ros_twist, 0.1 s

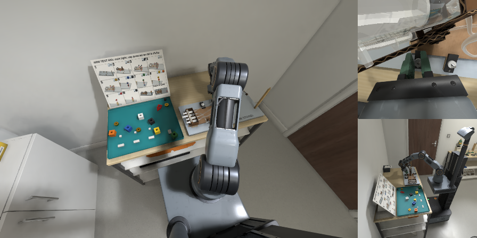R 482 -259 76, -41 -10 -91, -25 97 0, 18. Base. Camera 8 145 682, 54 -17 -82, -30 -95 0

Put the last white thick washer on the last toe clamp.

twist: {linear: {x: 0.000, y: 0.000, z: 0.000}, angular: {x: 0.00, y: 0.00, z: 0.00}}
gripper: {position: 0.000}
cmd_vel: {linear: {x: 0.000, y: 0.000}, angular: {z: 0.00}}
